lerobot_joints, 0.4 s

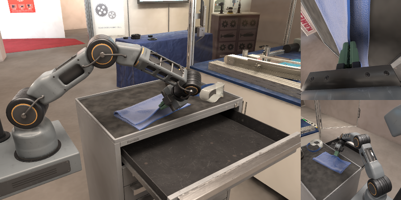R joints 22 49 71 36 90 -44, 559 -82 1006, -16 70 -70, 15 -68 -71, 3. Torso joints 532. Camera -2 -878 1452, 48 78 -40, 85 -53 -2
{"j1.pos": 21.8, "j2.pos": 49.1, "j3.pos": 70.6, "j4.pos": 35.8, "j5.pos": 90.4, "j6.pos": -44.1, "grip.pos": 3, "t1.pos": 531.5}

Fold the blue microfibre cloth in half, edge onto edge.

{"j1.pos": 23.8, "j2.pos": 51.9, "j3.pos": 65.5, "j4.pos": 34.9, "j5.pos": 93.2, "j6.pos": -44.2, "grip.pos": 0, "t1.pos": 531.6}
